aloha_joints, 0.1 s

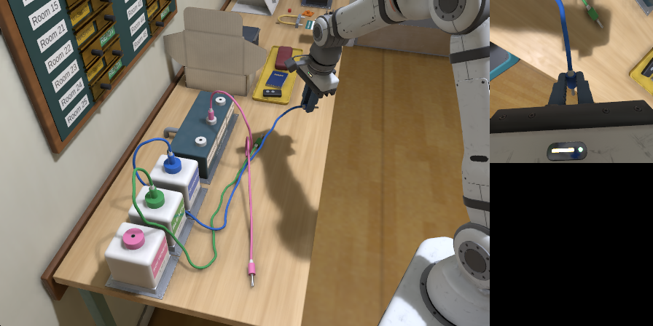R joints 29 29 99 6 44 83, 567 -264 166, 15 0 -99, 89 -43 14, 14. Torso joints 484. Camera 173 573 825, 42 -59 -69, -81 -59 1
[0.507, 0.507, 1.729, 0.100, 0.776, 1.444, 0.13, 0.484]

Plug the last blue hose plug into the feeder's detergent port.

[0.515, 0.455, 1.717, 0.294, 0.818, 1.398, 0.00, 0.484]
